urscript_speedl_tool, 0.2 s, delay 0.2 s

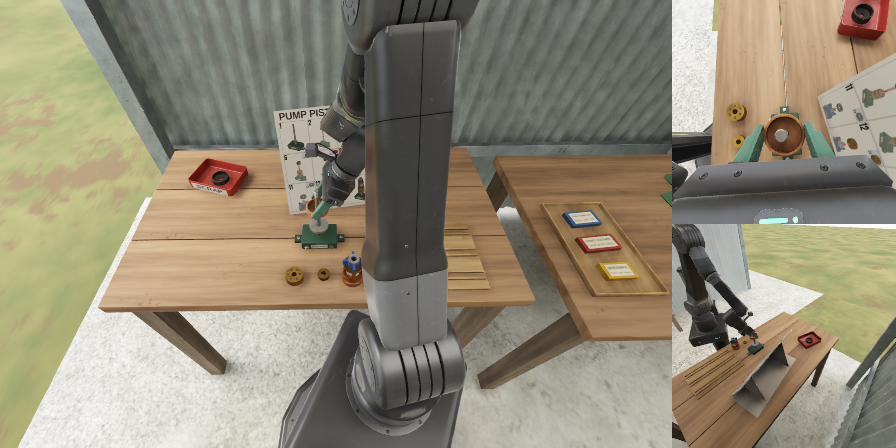R -49 577 526, -50 87 -1, -3 0 100, 55. Base. Head 26 51. Camera 1544, 0 78 63, 100 0 0

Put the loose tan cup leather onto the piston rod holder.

speedl(in_tool([-0.044, 0.002, 0.076, 0.00, 0.00, 0.00]), a=5)
rq_move(149)
set_base([0.000, 0.000, 0.00])
set_head([0.00, 0.00])
